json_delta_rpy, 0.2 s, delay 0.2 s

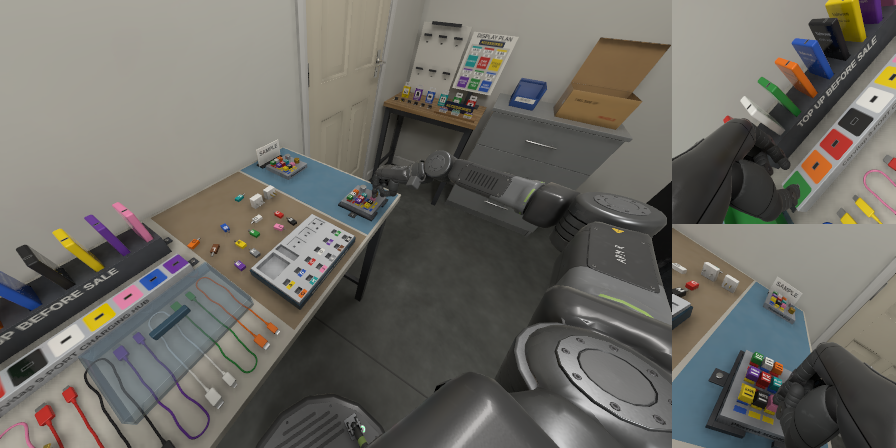R 558 -452 57, 21 17 -96, 91 32 26, 0, tips 21 44 80, 17 49 125, 6 44 74, -10 41 66, -22 39 60. L 362 462 124, 0 0 -100, -98 -20 0, 10, tips 15 -29 124, 16 -64 125, 6 -43 74, -10 -40 66, -21 -39 60. Base. Head -29 40. Camera 121 -41 508, 60 -37 -72, -47 -88 5

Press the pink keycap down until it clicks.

{"right": {"position": {"x": -0.3, "y": -0.1, "z": -9.0}}}
